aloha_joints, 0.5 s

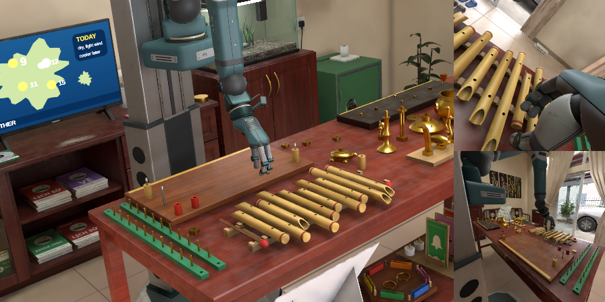R joints 29 54 122 -33 0, 479 -212 895, -1 0 -100, 88 -48 -1, 34, tips 15 22 125, 24 71 125, 7 71 125. Torso joints 801. Base. Camera 1455 -1447 1551, -62 70 -36, 77 63 -10
[0.500, 0.938, 2.135, -0.569, -0.001, 0.35, 0.015, 0.022, 0.125, 0.024, 0.071, 0.125, 0.007, 0.071, 0.125, 0.801, 0.000, 0.000, 0.000]

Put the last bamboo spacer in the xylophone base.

[0.232, 0.958, 2.039, -0.499, 0.008, 0.35, 0.015, 0.022, 0.124, 0.024, 0.071, 0.125, 0.007, 0.071, 0.125, 0.801, 0.000, 0.000, 0.000]
